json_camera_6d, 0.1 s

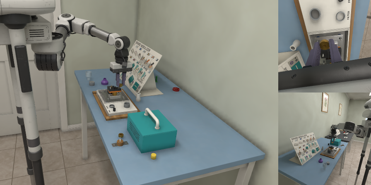R -102 -49 1331, -7 91 41, -88 13 -45, 22. Base. Camera 1490, 7 -91 -41
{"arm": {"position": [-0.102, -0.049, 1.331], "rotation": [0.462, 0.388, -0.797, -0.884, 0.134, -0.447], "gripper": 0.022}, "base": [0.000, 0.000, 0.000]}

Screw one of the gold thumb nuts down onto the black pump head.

{"arm": {"position": [-0.109, -0.064, 1.377], "rotation": [0.626, 0.365, -0.689, -0.777, 0.213, -0.593], "gripper": 0.000}, "base": [0.000, 0.000, 0.000]}
